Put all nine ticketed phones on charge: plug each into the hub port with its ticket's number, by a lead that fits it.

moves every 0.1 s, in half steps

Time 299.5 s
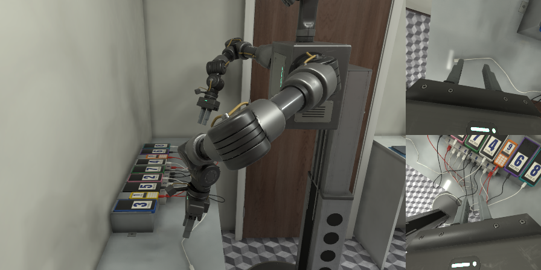C520 R500609588468589468429500571022e548522661 L486648432474596498492500600044e517550380

L498514496500456502500e477506525
L498518494498446502500
L500520494498442502500
L500518494498440502500
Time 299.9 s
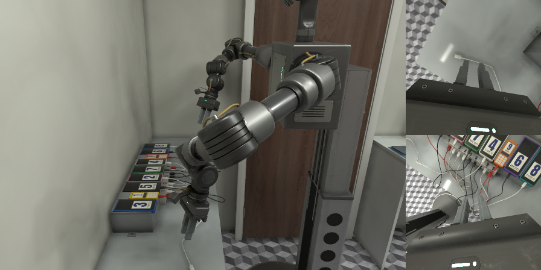C520 R500609588468589468429500571022e548522661 L486651431475596487455500589022e512552386

L500518494498440504500
L502520494498440502500
L504520494498440502500
L502520494498438502500e474508541
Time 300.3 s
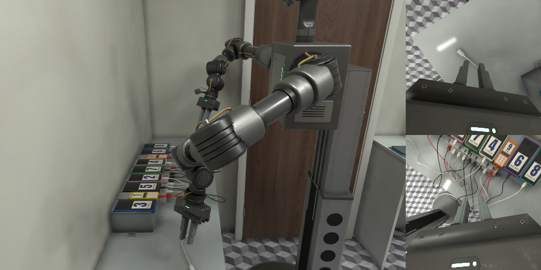C520 R500609588468589468429500571022e548522661 L487656430482595477421500562022e508557394

L504520496498440502500e470498543
L502518496498440502500e468492547
L504518496496440502500e474500543
L504518496496440500500e480502537
